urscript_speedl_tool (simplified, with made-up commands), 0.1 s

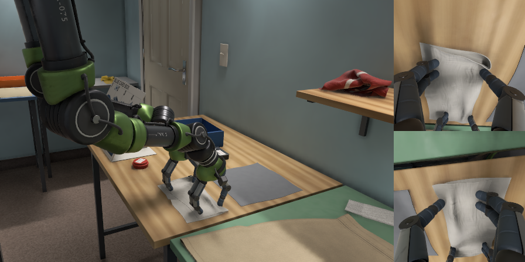R 52 520 870, 0 100 1, -88 1 -47, 57, tips 0 -36 145, 12 38 146, -12 38 146. L -37 519 1008, 0 100 0, 88 0 47, 76, tips 0 48 145, 12 -45 147, -12 -46 147. Base. Camera 537, 1 32 95, 100 -3 0

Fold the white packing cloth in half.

right: speedl(in_tool([0.001, 0.009, 0.001, 0.00, 0.00, 0.00]), a=5)
right: rq_move(123)
right: set_thumb([0.000, 0.000, 0.000])
right: set_index([0.000, 0.000, 0.000])
right: set_middle([0.000, 0.000, 0.000])
left: speedl(in_tool([0.000, -0.007, -0.001, 0.00, 0.00, 0.00]), a=5)
left: rq_move(83)
left: set_thumb([0.000, 0.000, 0.000])
left: set_index([0.000, 0.000, 0.000])
left: set_middle([0.000, -0.011, 0.002])
set_base([0.000, 0.000, 0.00])
